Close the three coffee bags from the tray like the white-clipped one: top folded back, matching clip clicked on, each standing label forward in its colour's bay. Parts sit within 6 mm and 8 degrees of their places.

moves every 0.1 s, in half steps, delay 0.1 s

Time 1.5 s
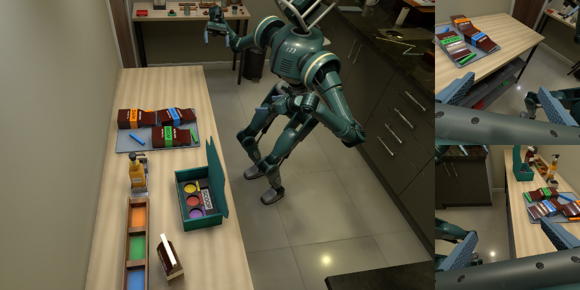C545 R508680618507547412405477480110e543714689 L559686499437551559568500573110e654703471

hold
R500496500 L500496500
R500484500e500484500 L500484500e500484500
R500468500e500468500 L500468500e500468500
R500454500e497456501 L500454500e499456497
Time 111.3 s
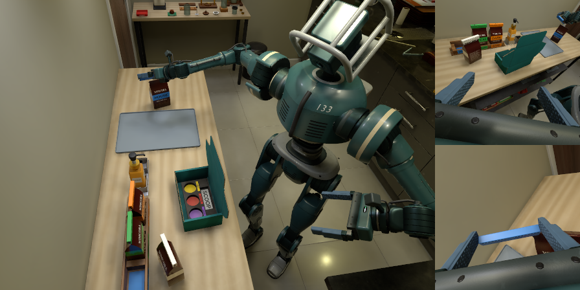C545 R422692558419542542557533576103e535662563 L573662351423551539545500589110e672678351

R526512510502526473500e465484495
R527512508503528475500e464488493
R529512509503528475500
R529512509501526475500
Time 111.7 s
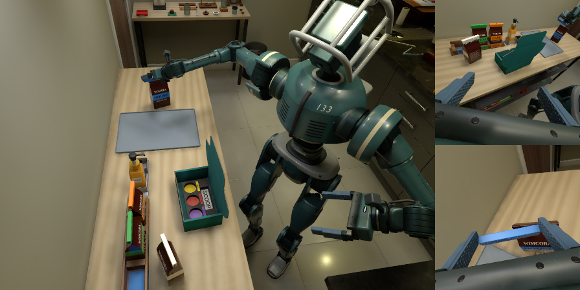C545 R428695560439555557576519562103e527659561 L573662351423551539545500589110e672678352

R529510509501526475500
R526508506502524477500
R520506503502518484500
R512504502502510490500
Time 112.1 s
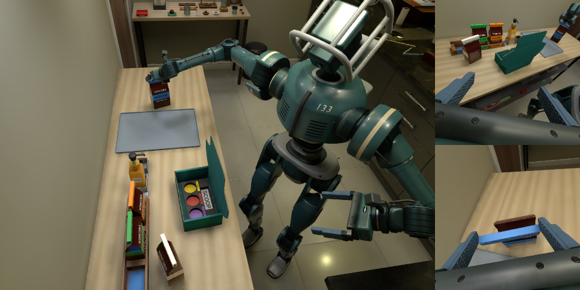C545 R434697561463564568589502546103e520656559 L573662351423551539545500589110e672678352

hold
hold
hold
R490504520
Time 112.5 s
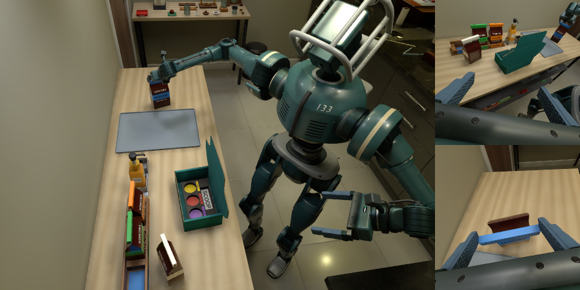C545 R435698561465564568589500545103e519655559 L573662351423551539545500589110e672678352

R481506538
R477508543497498501500e504504501
R481510540e504510500
R487516527
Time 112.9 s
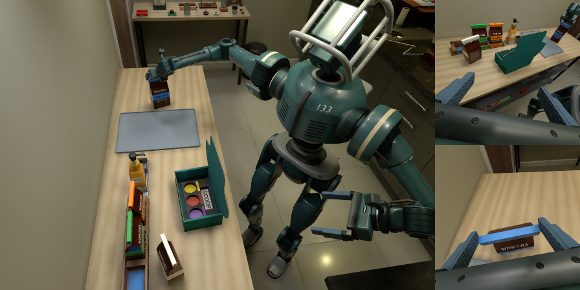C545 R430700571465565567589501546103e520656559 L573662351423551539545500589110e672678351

R493522512
R499526504500498500500
R500528500
R500532500
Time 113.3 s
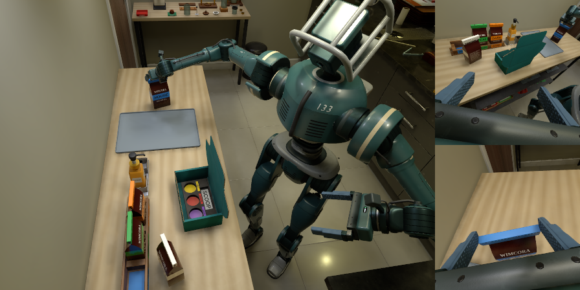C545 R429704571464564567589501546103e519656558 L573662351423551539545500589110e672678352

R500534500
R499536502
R499532504
R499522504
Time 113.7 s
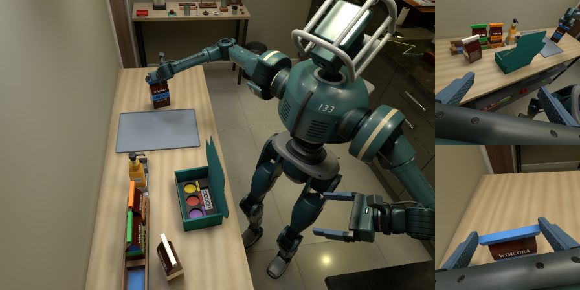C545 R429705571463562569589501546103e518655558 L574662351423550539545500589110e672678352

R499510502
R499498502
R499488502e507508503
R500486500
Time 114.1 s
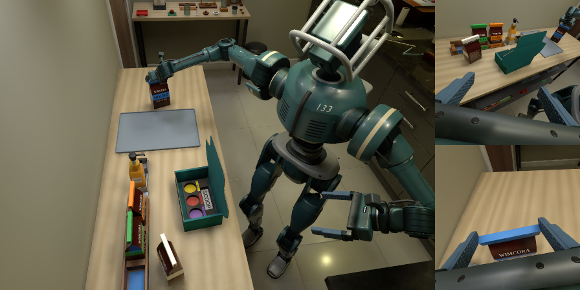C545 R429704572464565567589501546103e519656559 L573662351423551539545500589110e672679351

hold
hold
hold
R503472497
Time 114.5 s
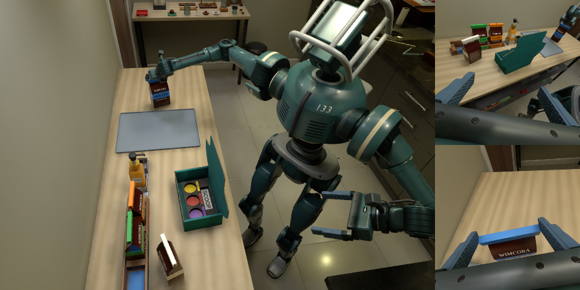C545 R429703572464565567589501546103e519656559 L573662351423551539545500589110e672679351

R510444495
R530426488
R548420482e536510512
R559418480
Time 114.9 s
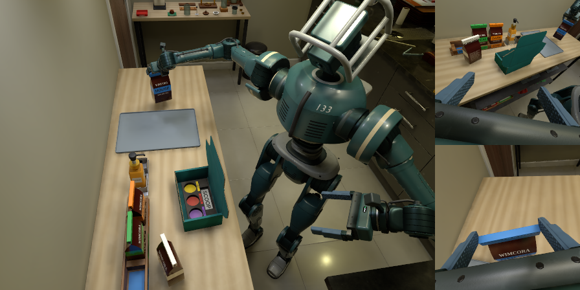C545 R436688569464565567588501547103e525657561 L573662351423551539545500589110e672678351

R565420480
R566424478500502500500
R562428479e524508505
R551440483e519498505
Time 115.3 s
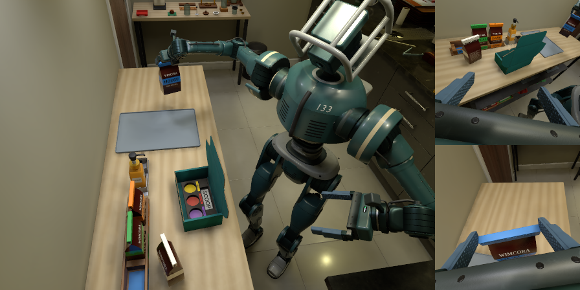C545 R450671565464565567589501546103e532658563 L573662351423551539545500589110e672679351

R538454489e515484506
R521474495e512482507
R505492498e505492504
hold
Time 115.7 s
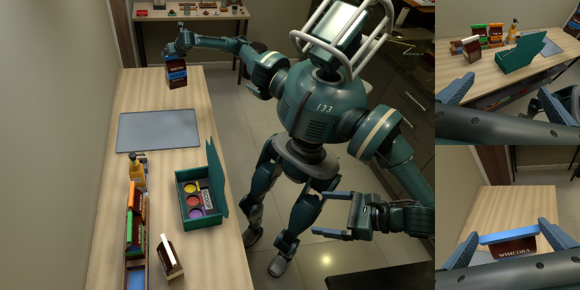C545 R455665564464565567589501546103e535655564 L573662351423551539545500589110e672679351

hold
hold
B501501504
B506506516
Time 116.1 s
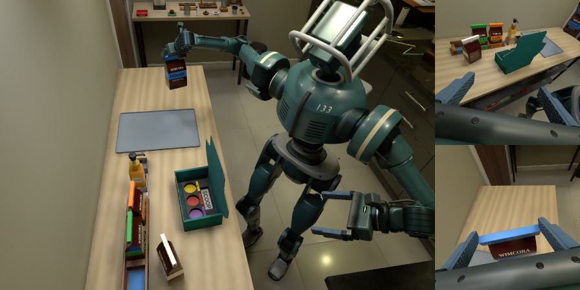C545 R454666562463565567588501547103e534655564 L574662351423551538544500590110e673679351

B513513533
B519520548
B522524558
B523525562
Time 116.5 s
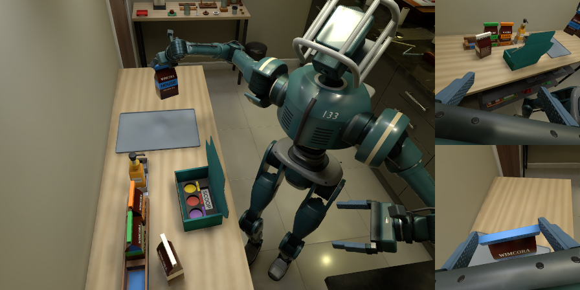C545 R440665526454564561580501560103e521655543 L591662335418551526530500596110e686679351

B522524560
B519520551
B513515536
B507508519
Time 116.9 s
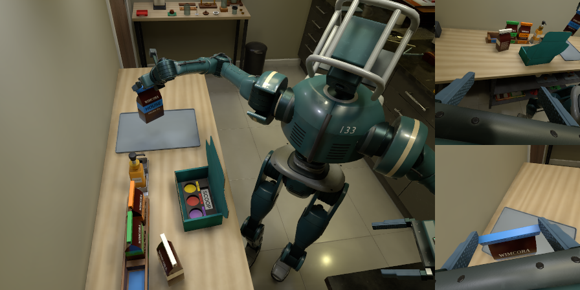C545 R432665493446564554572501570103e508655517 L607662325415551515517499599110e702679354

hold
hold
hold
hold
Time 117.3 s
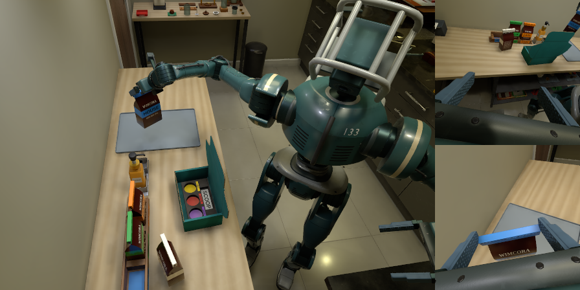C545 R432666492446565553571501571103e508655516 L608662325415551514516500599110e703679354

hold
hold
hold
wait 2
R494488481501494503500e491486496
